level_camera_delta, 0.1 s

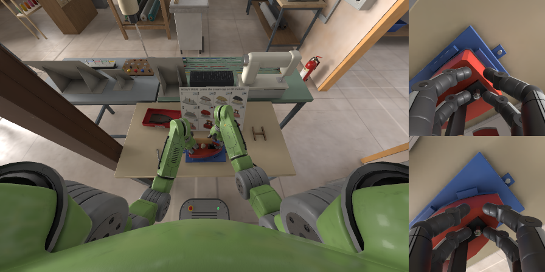R 72 738 371, -7 99 -9, 76 -1 -65, 15, tips 18 -16 146, 18 16 147, -18 16 147, -18 -16 147. L -84 737 342, 8 99 9, -76 0 65, 14, tips 18 15 146, 18 -15 146, -18 -16 147, -18 16 147. Base. Head 0 60. Camera 827, 0 87 50, 100 0 0

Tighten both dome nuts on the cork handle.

R498502501500483500501t500500500i500500500m500500500r500500500 L502502498499483500500t500500500i500500500m500499500r500501500 B500500500 E500499
